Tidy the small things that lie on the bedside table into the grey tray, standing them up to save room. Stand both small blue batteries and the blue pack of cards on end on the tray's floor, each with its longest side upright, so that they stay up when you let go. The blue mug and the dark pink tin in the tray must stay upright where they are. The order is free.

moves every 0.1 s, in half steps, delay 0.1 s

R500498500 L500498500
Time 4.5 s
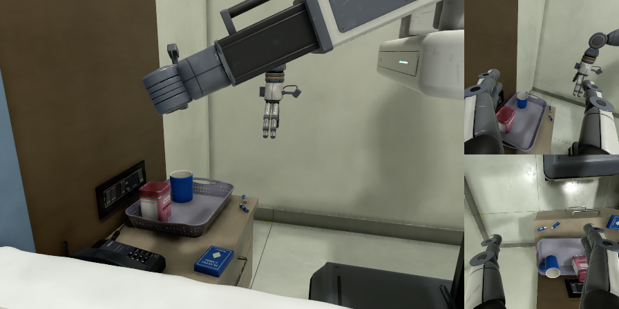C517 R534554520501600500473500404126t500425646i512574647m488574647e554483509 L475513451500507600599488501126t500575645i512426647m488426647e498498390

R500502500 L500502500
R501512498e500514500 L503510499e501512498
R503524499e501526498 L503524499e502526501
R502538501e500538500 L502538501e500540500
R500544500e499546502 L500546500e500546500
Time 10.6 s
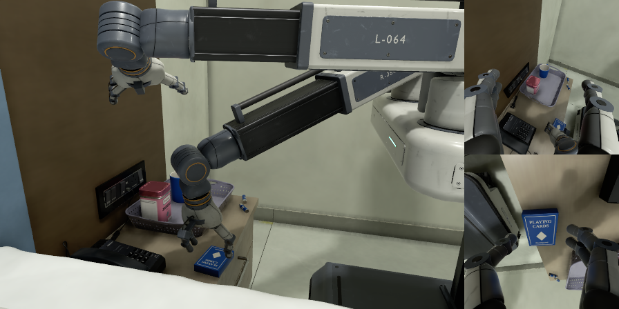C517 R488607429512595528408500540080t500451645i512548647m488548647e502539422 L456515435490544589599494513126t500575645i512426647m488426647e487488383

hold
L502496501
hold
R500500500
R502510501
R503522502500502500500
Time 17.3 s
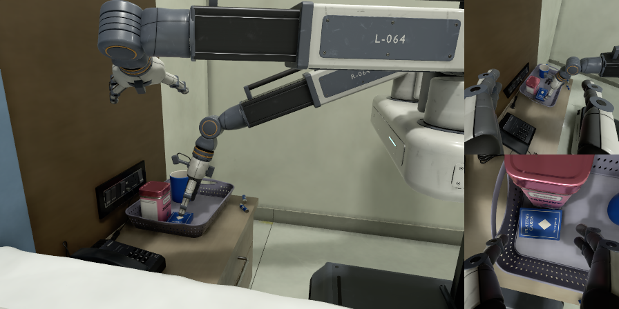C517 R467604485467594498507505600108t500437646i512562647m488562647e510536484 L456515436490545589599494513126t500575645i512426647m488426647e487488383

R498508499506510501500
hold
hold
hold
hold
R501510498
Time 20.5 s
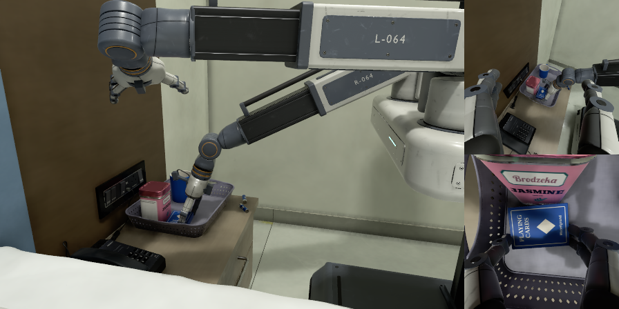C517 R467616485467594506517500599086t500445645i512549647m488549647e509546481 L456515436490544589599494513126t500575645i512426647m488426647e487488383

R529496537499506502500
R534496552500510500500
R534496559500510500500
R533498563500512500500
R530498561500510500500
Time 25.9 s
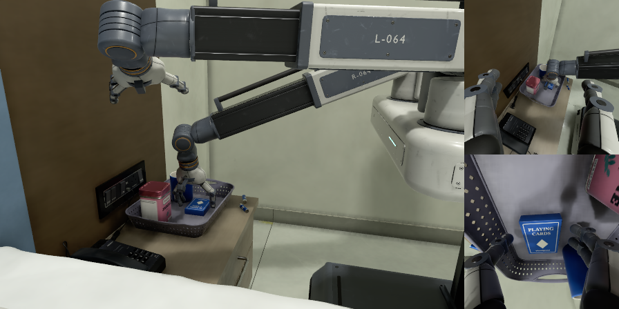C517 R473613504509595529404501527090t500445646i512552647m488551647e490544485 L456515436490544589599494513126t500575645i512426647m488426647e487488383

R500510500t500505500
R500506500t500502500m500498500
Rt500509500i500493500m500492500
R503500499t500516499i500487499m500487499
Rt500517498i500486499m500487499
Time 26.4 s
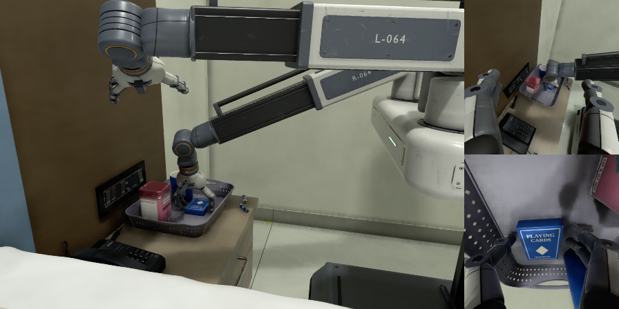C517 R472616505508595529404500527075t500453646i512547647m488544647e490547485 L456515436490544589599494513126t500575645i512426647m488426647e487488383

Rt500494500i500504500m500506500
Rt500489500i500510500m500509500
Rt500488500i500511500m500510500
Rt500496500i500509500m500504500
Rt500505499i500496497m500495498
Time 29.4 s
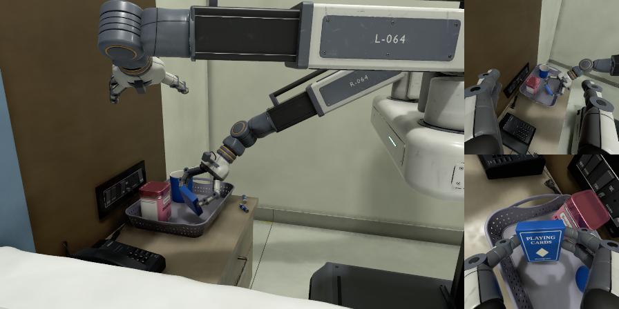C517 R471598483437568464430469565061t500460640i512538639m488538639e530543499 L456515436490544589599494513126t500575645i512426647m488426647e487488383

R496506483440474505500
R496508488448478508500
R500510493460482508500
R500508496472488506500
R501504498486494503500
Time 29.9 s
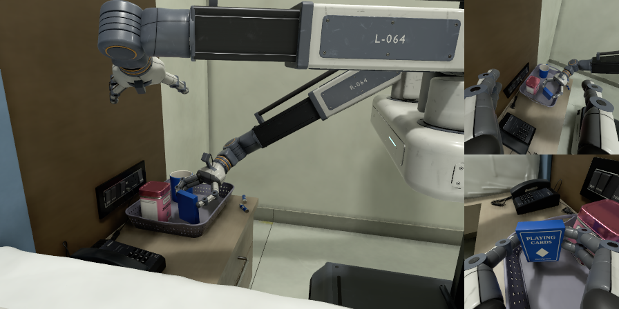C517 R470599478445540426419497559061t500460640i512538639m488538639e523560515 L456515436490545589599494513126t500575645i512426647m488426647e487488383

R501498498494498501500
hold
hold
R500498500
hold
hold
R501498498
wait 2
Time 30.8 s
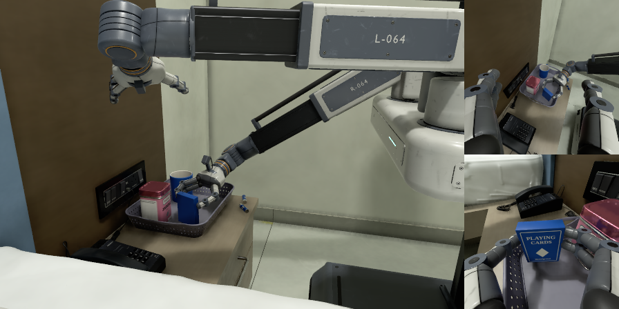C517 R470600478447534423418500557061t500460640i512538639m488538639e521564517 L456515436490545589599494513126t500575645i512426647m488426647e487488383

hold
R500506500499500502500
R502512501497500505500
R501516503495500504500
R501516503
R500512500
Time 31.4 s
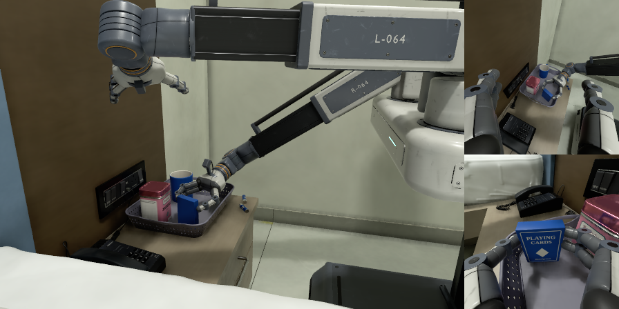C517 R470603478446531422418499557061t500460640i512538639m488538639e521568518 L456515436490545589599494513126t500575645i512426647m488426647e487488383

hold
R503500499
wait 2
R500498500
Rt500512497i500491498m500491498
Rt500504499i500497499m500497499
Rt500499501i500501501m500501501
Rt500498503i500502503m500502503
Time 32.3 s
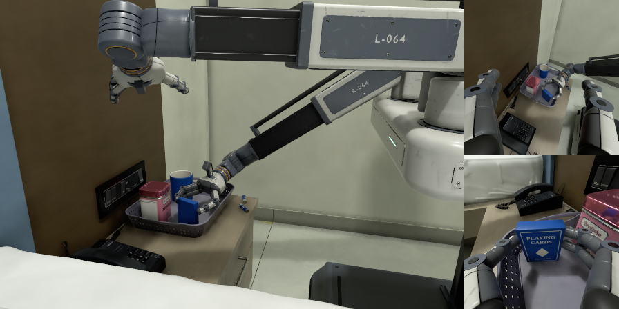C517 R470604478446531422418500557062t500460640i512539639m488539639e521570518 L456515436490544589599494513126t500575645i512426647m488426647e487488383

Rt500499505i500503506m500503506
Rt500498505i500503507m500504506
Rt500492503i500508505m500508504
Rt500492501i500507502m500507502
hold
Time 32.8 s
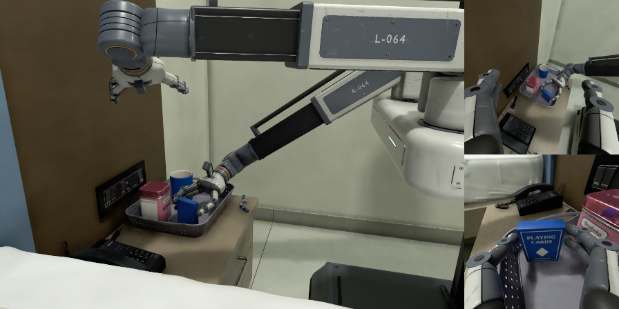C517 R470604478446531422418500557077t500453646i512547647m488547646e521570518 L456515436490544589599494513126t500575645i512426647m488426647e487488383

hold
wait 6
R507488507502500501500t500509495i500491496m500492497
R515476517506502501500t500513490i500488491m500488492
R529460532522500499500t500512489i500486487m500487488
R543450544541496495500t500512488i500488488m500488487
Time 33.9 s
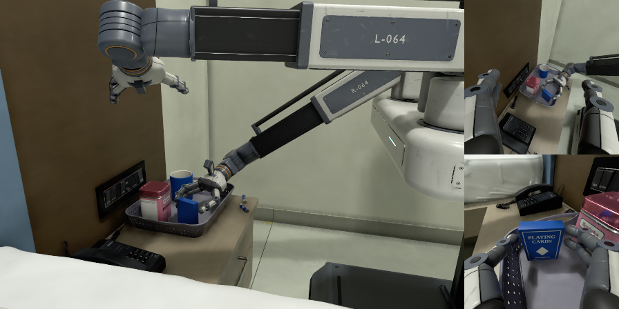C517 R471602480445532423418498557067t500458641i512541643m488542644e523567519 L456515436490544589599494513126t500575645i512426647m488426647e487488383

R554456546556492490500t500509492i500489492m500489491
R556470542565488486500i500490497m500490496
R557486541568486486500i500494499
R558494539568484486500t500502500i500495500m500495500
R560502535568484486500t500505501i500496500m500496500
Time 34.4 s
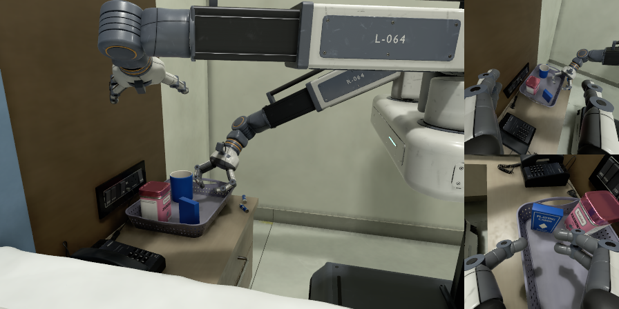C517 R484595491455568443413480545037t500471629i512524631m488525631e532541517 L456515436490544589599494513126t500575645i512426647m488426647e487488383

R560508533568482489500t500505500i500499499m500499499
R558514532568478489500t500507498i500497498m500497498
R556518531566474489500t500502500i500499500m500499500
R556522528564472488500t500502499i500497499m500497499
R552526526564470488500t500501501i500500501m500500501
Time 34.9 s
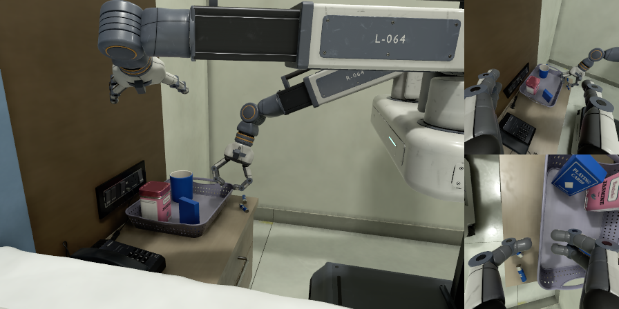C517 R499598501469594485405471513026t500478628i512521629m488521630e540530503 L456515436490544589599494513126t500575645i512426647m488426647e487488383

R547532522561466489500t500502500i500498500m500498500
R540540518559462489500t500499501i500501501m500501501
R530548512550460489500t500500501
R520550506540464489500
R511542502526476493500
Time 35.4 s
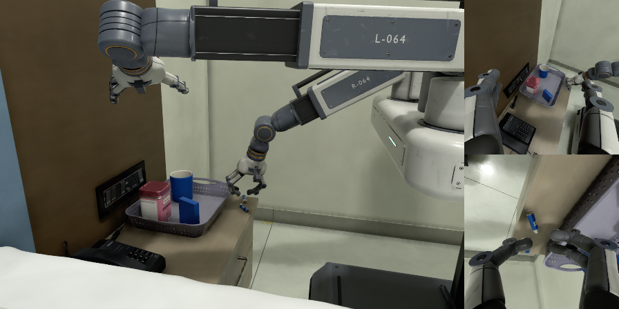C517 R511607508475594525406483470025t500478629i512520630m488520630e546537489 L456515436490545589599494513126t500575645i512426647m488426647e487488383

R504530500515488495500
R502514501
R500504500501498498500
hold
hold
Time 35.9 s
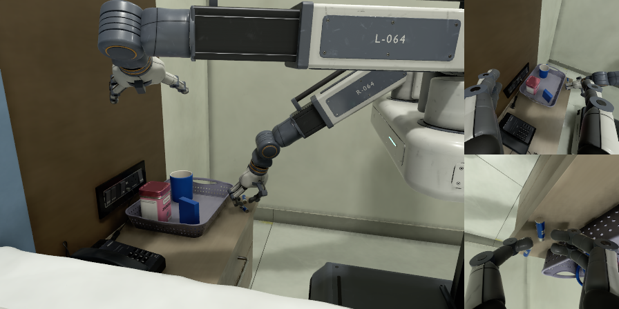C517 R512614508475591534410491458025t500479630i512520630m488521631e547544485 L456515436490544589599494513126t500575645i512426647m488426647e487488383

R501508498
R499520497500502500500
R498526496
R498524496
R501518498
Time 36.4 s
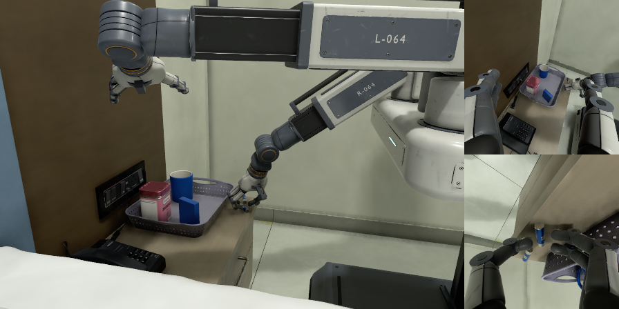C517 R511619508476591534410491458025t500479630i512520630m488521631e545548484 L456515436490544589599494513126t500575645i512426647m488426647e487488383

R500510500
R500504500
hold
R502500501
hold
Rt500504500i500497501m500496500
Rt500505500i500496501m500495500
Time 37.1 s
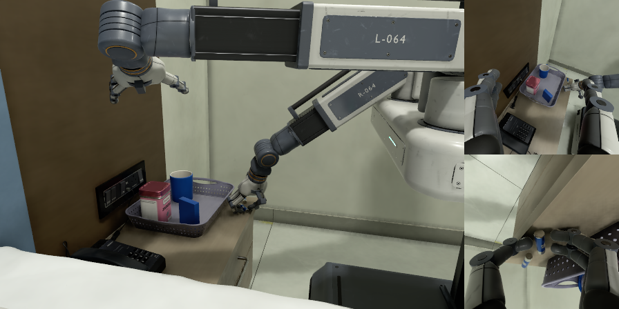C517 R511621508476591533410491458025t500479630i512520630m488521631e545549485 L456515436490544589599494513126t500575645i512426647m488426647e487488383

R502502501t500505500m500495500
R502502501i500496501m500495500
Rt500503500i500496501m500495500
Rt500503500i500496501m500495500
Rt500503500i500496501m500495500
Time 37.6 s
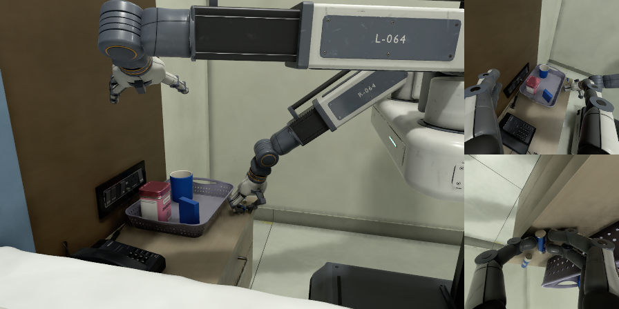C517 R511621508475591533410491458012t500485630i512516630m488513631e545549485 L456515436490544589599494513126t500575645i512426647m488426647e487488383

Rt500499500i500496501m500499500
Ri500499501
R502500501500502500500t500502498m500497498
R502486501501502503500t500506496i500498499m500496497
R502466501500502504500t500507496i500497499m500494497
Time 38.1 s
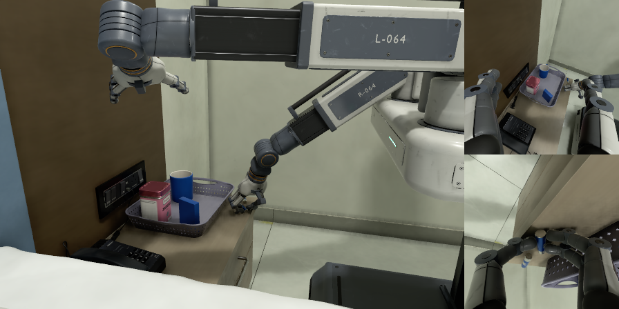C517 R511621508476591533409491459011t500485630i512514630m488511631e545549485 L456515436490544589599494513126t500575645i512426647m488426647e487488383

R497434498492510509500t500505497m500495497
R489412495482520514500t500504498m500495498
R470412491468530518500
R454428487454536516500
R438454482445538513500t500505497
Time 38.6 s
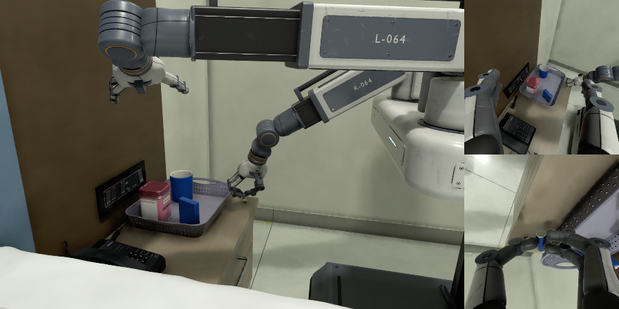C517 R507603506471593523406476477009t500486629i512513630m488511631e545532489 L456514436490544589599494513126t500575645i512426647m488426647e487488383

R430474480441534511500t500506497i500497498m500494497
R425490477438530508500i500496498
R425500477436528507500
R424508478435526509500t500506497
R426514479435522509500
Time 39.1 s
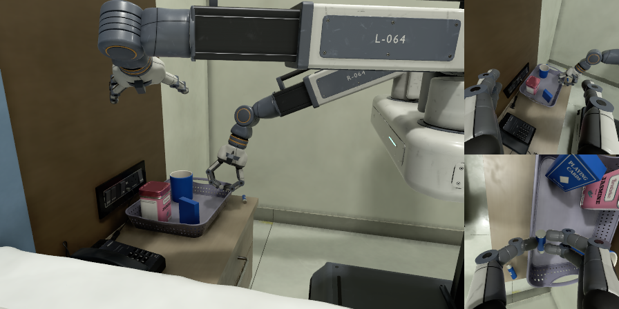C517 R491599500466593487407468517009t500486629i512513630m488511631e533531501 L456515436490544589599494513126t500575645i512426647m488426647e487488383

R428520479434520508500
R433522479433520510500
R441526482434520511500
R448528484434520511500
R461528487440518512500
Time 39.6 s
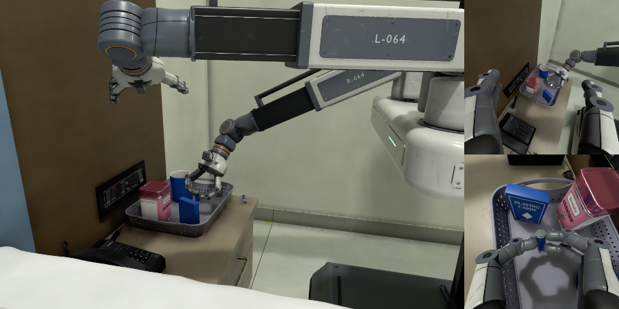C517 R472603494453570446415481549009t500486629i512513630m488511631e521548518 L456515436490545589599494513126t500575645i512426647m488426647e487488383

R474526493448516512500
R487522494461514509500
R495516497473510505500t500504498i500498499m500495497
R501508498
R503502499494502501500
